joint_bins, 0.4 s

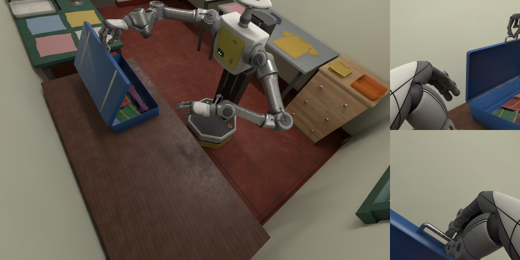R joints 63 65 -52 106 18 -58 73, 799 -298 1166, 65 -3 -76, 76 -4 65, 3, tips 17 40 135, 26 59 135, 7 60 135, -11 45 65. L joints 24 66 -29 126 38 -23 52, 632 209 1023, 39 -58 -72, -74 27 -62, 59, tips 12 -13 134, 26 -88 135, 7 -89 135, -11 -43 72. Torso joints 675. Base. Camera 1035 658 1776, -42 -35 -84, -78 61 14

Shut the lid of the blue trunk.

121 130 130 135 119 127 133 0 128 127 128 128 128 128 128 129 128 128 128 127 128 128 128 128 128 128 128 145 128 128 128 128 128 128 128 128 128 128 128 128 128 128 128 128
